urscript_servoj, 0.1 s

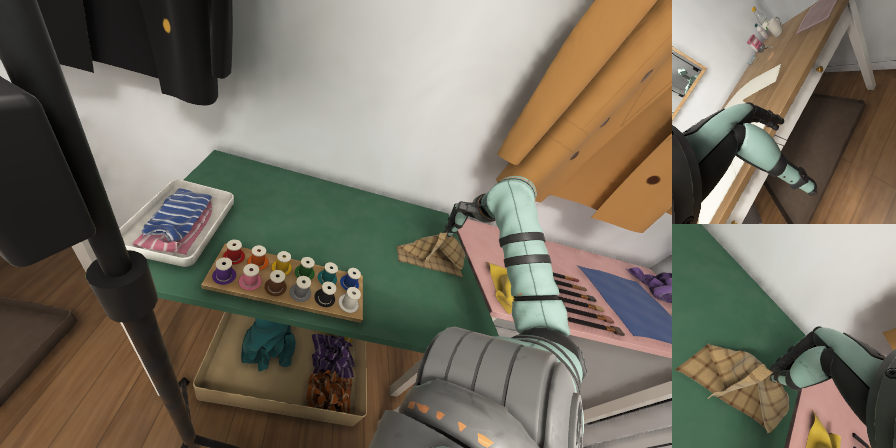R joints -23 49 77 97 85 -105 49, 187 -745 117, -2 3 -100, 48 -88 -4, 0, tips 11 31 105, 18 37 104, 4 39 105. L joints 90 63 -55 94 87 -97 90, 666 220 168, 0 0 -100, -99 -16 0, 81, tips 13 10 103, 18 -89 104, 3 -89 105. Torso joints 111. Base. Head -55 30. Camera 211 -76 499, 31 -71 -63, -78 -57 26
servoj([-0.4011, 0.8514, 1.3482, 1.6944, 1.4828, -1.8365, 0.8580]) # right
rq_move(255) # right
set_thumb([0.011, 0.031, 0.105]) # right
set_index([0.018, 0.037, 0.104]) # right
set_middle([0.004, 0.039, 0.105]) # right
servoj([1.5728, 1.0978, -0.9669, 1.6479, 1.5252, -1.6954, 1.5689]) # left
rq_move(0) # left
set_thumb([0.013, 0.010, 0.103]) # left
set_index([0.018, -0.089, 0.104]) # left
set_middle([0.003, -0.089, 0.105]) # left
set_torso([0.111])
set_base([0.000, 0.000, 0.0000])
set_head([-0.9609, 0.5225])

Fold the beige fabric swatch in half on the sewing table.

set_thumb([0.016, 0.059, 0.091]) # right
set_index([0.015, 0.021, 0.094]) # right
set_middle([0.004, 0.030, 0.100]) # right
set_base([0.000, 0.000, 0.0002])
